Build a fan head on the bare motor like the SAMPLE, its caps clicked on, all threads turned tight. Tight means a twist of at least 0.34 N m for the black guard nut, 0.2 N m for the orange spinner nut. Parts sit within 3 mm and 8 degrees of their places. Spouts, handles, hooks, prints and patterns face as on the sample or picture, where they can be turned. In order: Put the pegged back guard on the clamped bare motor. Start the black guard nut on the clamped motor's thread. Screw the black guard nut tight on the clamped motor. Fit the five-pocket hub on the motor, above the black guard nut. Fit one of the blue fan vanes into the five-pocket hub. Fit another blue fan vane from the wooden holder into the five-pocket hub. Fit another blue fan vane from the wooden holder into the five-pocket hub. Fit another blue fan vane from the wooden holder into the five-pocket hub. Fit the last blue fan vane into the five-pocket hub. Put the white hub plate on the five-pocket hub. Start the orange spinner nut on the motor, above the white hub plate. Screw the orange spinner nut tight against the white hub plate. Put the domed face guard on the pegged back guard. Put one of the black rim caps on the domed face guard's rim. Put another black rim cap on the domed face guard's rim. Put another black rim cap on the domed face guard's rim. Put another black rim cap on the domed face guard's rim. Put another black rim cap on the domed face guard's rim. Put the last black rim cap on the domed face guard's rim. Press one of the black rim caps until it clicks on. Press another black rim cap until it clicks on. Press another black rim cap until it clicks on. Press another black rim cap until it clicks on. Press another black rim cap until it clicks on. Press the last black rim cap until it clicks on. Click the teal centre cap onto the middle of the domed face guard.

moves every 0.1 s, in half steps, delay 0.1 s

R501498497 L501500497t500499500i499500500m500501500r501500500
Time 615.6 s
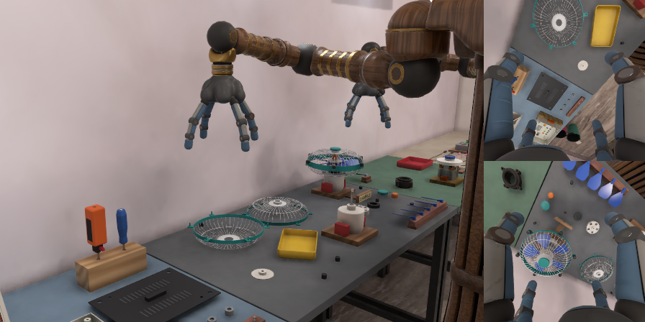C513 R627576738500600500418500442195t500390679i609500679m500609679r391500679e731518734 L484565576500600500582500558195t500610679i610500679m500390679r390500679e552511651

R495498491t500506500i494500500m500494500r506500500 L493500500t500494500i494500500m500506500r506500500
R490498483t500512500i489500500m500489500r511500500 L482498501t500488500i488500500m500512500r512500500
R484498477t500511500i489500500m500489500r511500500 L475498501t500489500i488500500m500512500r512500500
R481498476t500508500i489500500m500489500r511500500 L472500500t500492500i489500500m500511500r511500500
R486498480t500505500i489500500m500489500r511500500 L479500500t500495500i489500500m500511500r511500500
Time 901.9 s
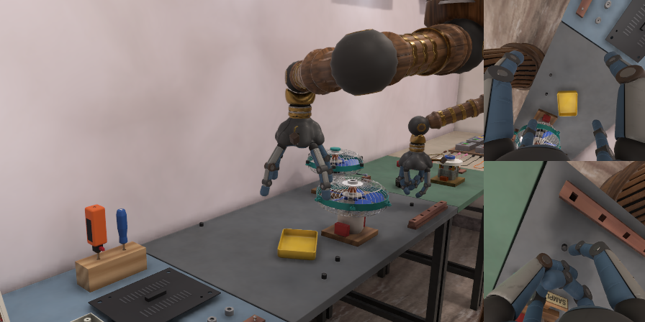C513 R676649720501600500418501443000t500520648i525500679m500477610r475500679e770538704 L535590550501600500416501446195t500610679i610500679m500391679r390500679e549507448

R502512499t500511485 Lt500486500i491500500m500509500r510500500
R502522499t500511485 Li488500500m500511500r512500500
R502534499 Lt500492500i489500500m500511500r512500500
R502540499t500511485 Lt500495500i489500500m500511500r512500500
R502532499t500511485 Lt500496500i489500500m500511500r512500500
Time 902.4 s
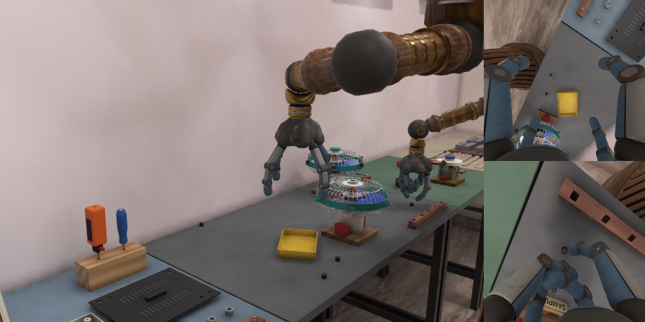C513 R676655720501600500418501443000t500520647i525500679m500477610r475500679e769542703 L535590550501600500416501446170t500595679i595500679m500405679r405500679e549507448

R501520497t500511485 Lt500495500i489500500m500511500r512500500
Rt500511485 Lt500494500i489500500m500511500r512500500
Lt500493500i489500500m500511500r512500500
Lt500492500i489500500m500511500r512500500
Rt500511485 Lt500491500i488500500m500511500r512500500
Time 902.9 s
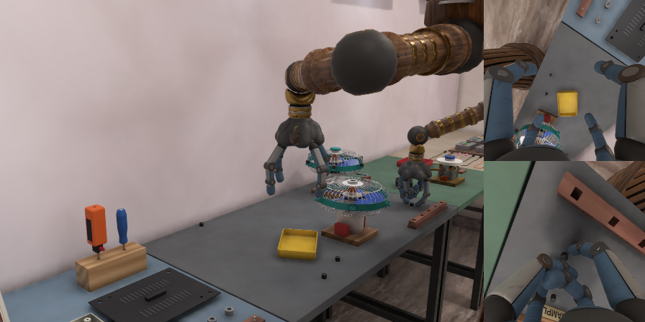C513 R676659720501600500418501443000t500520647i525500679m500477610r475500679e768543703 L535590550501600500416501446144t500585679i578500679m500422679r424500679e549507448

Rt500511485 Lt500491500i488500500m500511500r512500500
Lt500491500i488500500m500512500r512500500
Lt500491500i488500500m500512500r512500500
Rt500511485 L501498497t500490500i488500500m500512500r512500500
Rt500511485 Lt500488500i488500500m500513500r512500500
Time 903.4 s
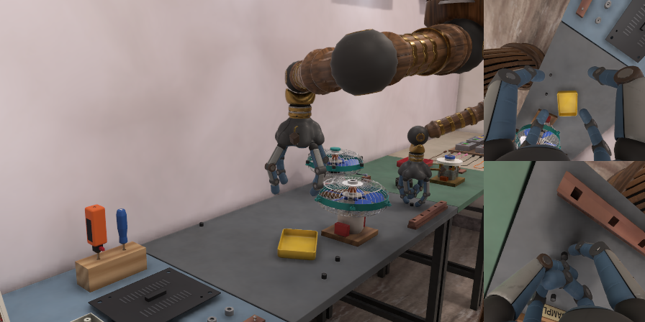C513 R676659720501600500418501443000t500520648i525500679m500476610r475500679e768543703 L535590550501600500416501446112t500571679i560500679m500439679r442500679e549507448

Rt500511485 Lt500488500i487500500m500513500r512500500
Lt500488500i487500500m500513500r512500500
L502500499t500487500i487500500m500513500r512500500
Rt500511485 Lt500487500i487500500m500513500r512500500
Rt500511485i492500500r508500500 Lt500487500i487500500m500514500r513500500
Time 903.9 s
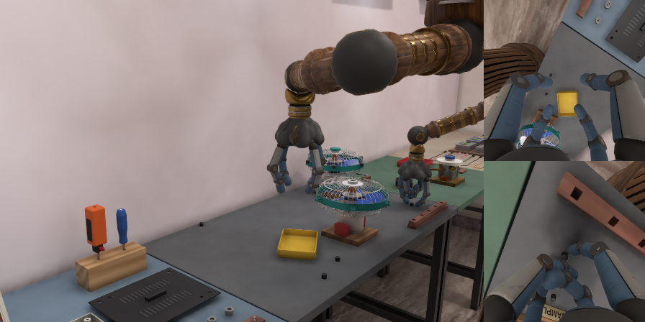C513 R676659720501600500418501443000t500520647i525500679m500477610r475500679e768543703 L535590550501600500416501446072t500551679i541500679m500459680r460500679e549507448

Lt500487499i487500499m500514499r513500499
Ri492500499r508500499 Lt500487499i493500499m500507499r506500499
Rt500511486i495500500r505500500 Lt500487500i494500500m500506500r505500500
Lt500489500i496500500m500503500r503500500
Ri497500500r503500500 Lt500497498i490500496m500511496r510500496
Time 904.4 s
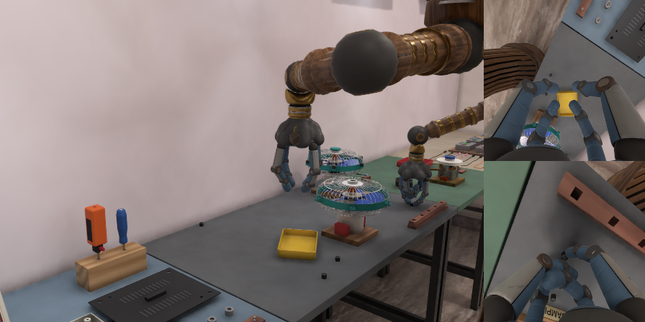C513 R676659720501600500418501443000t500520648i517500679m500477610r483500679e768543703 L535590550501600500416501446039t500532679i528500679m500473679r473500679e549507448

Rt500510486i496501500r504500499 Lt500501500i499500500m500501500r501500500
Ri494501499r506500498 Lt500496499i495500498m500506498r505500498
Ri493501498 Lt500486495i484500492m500516492r515500492
Rt500510485i493501496r507501496 Lt500478489i472500483m500528482r527500483
Ri495501496r508501495 Lt500503502i507500503m500492503r493500503
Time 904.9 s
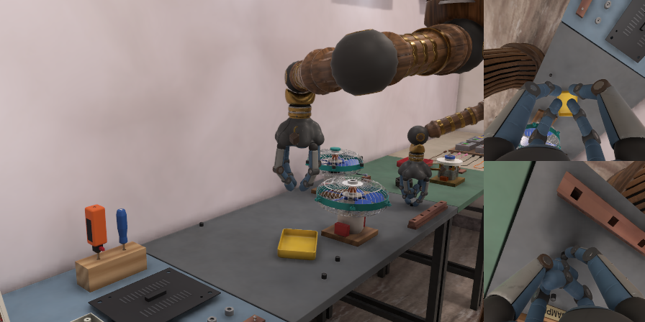C513 R676659720501600500418501443000t500520647i515500681m500477610r484500680e768543703 L535590550501600500416501446010t500518675i513500673m500488673r487500673e549507448

Lr486499508
Li514499507
R502498499
R502490499
R497480495
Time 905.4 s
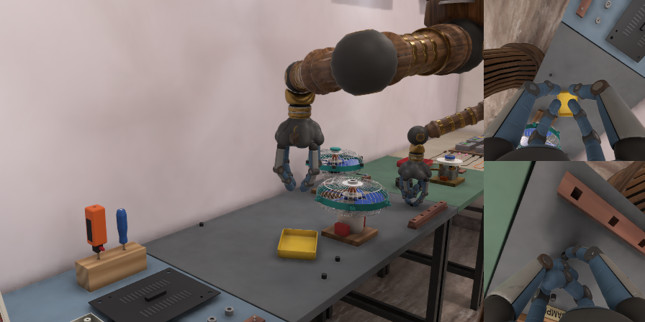C513 R676659720501600500418501443000t500520645i517501680m500477610r486501679e768543703 L535590550501600500416501446029t500525679i524500679m500476678r476500679e549507448

R487464482
R475450461500504500500
R460442440500508500500
R447440425500508500500
R440444417500510500500
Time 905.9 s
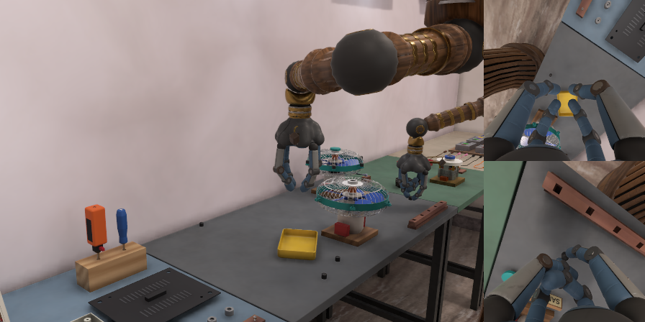C513 R671649712500600501416501445000t500520647i517501680m500476610r486501679e768541704 L535590550501600500416501446029t500525679i524500679m500476679r476500679e549507448

R440446414500510500500
R439448413498510501500
R439450413497510499500
R439450413499510498500
R439450413500510500500
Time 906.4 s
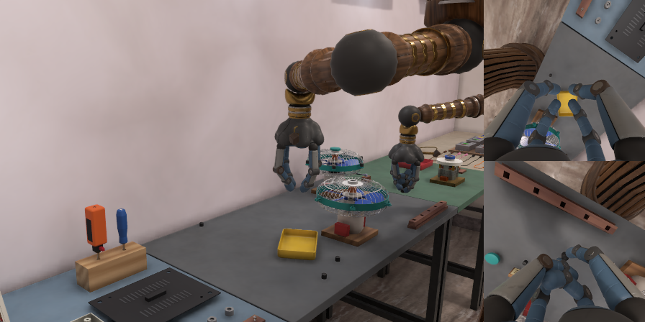C513 R652632687501600501411501454000t500520646i517501680m500477610r486501679e750551710 L535590550501600500416501446029t500525679i524500679m500476679r476500679e549507448

R439450413500510500500
R439450413498510501500
R439452413498510501500
R440454414500510500500e379536506
R443462420500510500500e369494526
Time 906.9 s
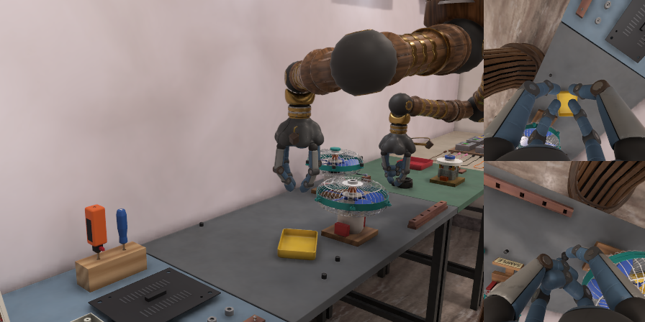C513 R637620666500600501407500462000t500520645i517501680m500477610r486501679e729561712 L535590550501600500416501446029t500525679i524500679m500476679r476500679e549507448

R452476431499508498500e375458541
R467494452498504501500e409450535
R482504473498502501500e448462521
R497504490e481480511
Re499492503
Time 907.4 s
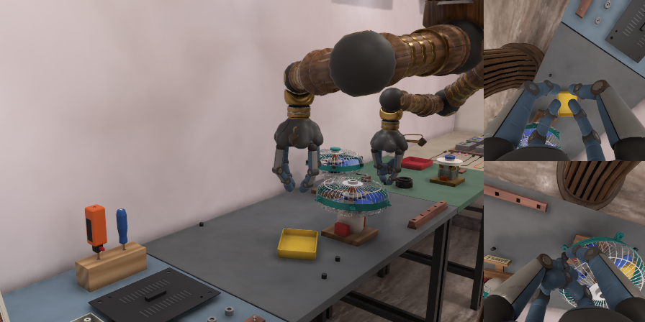C513 R625615650501600501405502468000t500520646i517501680m500476610r486501679e700553720 L535590550501600500416501446029t500525679i524500679m500476679r476500679e549507448

hold
hold
hold
hold
R503500501
